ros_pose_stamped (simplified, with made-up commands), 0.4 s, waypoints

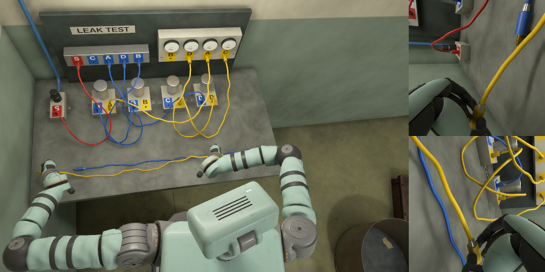R 433 -78 49, 9 -51 -86, 99 17 0, 0, tips 15 28 91, 15 50 92, 5 29 66. L 322 644 61, -6 62 -78, -100 -9 0, 0, tips 15 -27 90, 15 -49 92, 5 -29 67. Base. Camera -65 178 1340, 41 -13 -90, -1 -99 14
right_pose: {position: {x: 0.4330, y: -0.0782, z: 0.0495}, orientation: {x: 0.622, y: 0.736, z: -0.172, w: 0.206}}
right_gripper: {position: 0.0000}
right_thumb: {thumb_x: 0.0154, thumb_y: 0.0275, thumb_z: 0.0909}
right_index: {index_x: 0.0153, index_y: 0.0499, index_z: 0.0924}
right_middle: {middle_x: 0.0046, middle_y: 0.0287, middle_z: 0.0660}
left_pose: {position: {x: 0.3222, y: 0.6443, z: 0.0610}, orientation: {x: -0.698, y: 0.636, z: 0.244, w: 0.223}}
left_gripper: {position: 0.0000}
left_thumb: {thumb_x: 0.0146, thumb_y: -0.0274, thumb_z: 0.0897}
left_index: {index_x: 0.0154, index_y: -0.0490, index_z: 0.0918}
left_middle: {middle_x: 0.0052, middle_y: -0.0286, middle_z: 0.0668}
base: {forward: 0.0000, left: 0.0000, turn_left: 0.000}

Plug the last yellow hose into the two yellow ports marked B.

right_pose: {position: {x: 0.4475, y: -0.0374, z: 0.0838}, orientation: {x: 0.665, y: 0.739, z: -0.056, w: 0.093}}
right_thumb: {thumb_x: 0.0178, thumb_y: 0.0492, thumb_z: 0.0764}
right_index: {index_x: 0.0200, index_y: 0.0281, index_z: 0.0759}
right_middle: {middle_x: 0.0046, middle_y: 0.0287, middle_z: 0.0661}
left_pose: {position: {x: 0.3868, y: 0.5168, z: 0.0933}, orientation: {x: -0.602, y: 0.736, z: 0.186, w: 0.247}}
left_thumb: {thumb_x: 0.0165, thumb_y: -0.0378, thumb_z: 0.0855}
left_index: {index_x: 0.0175, index_y: -0.0380, index_z: 0.0854}
left_middle: {middle_x: 0.0052, middle_y: -0.0285, middle_z: 0.0668}
base: {forward: 0.0001, left: 0.0001, turn_left: 0.000}
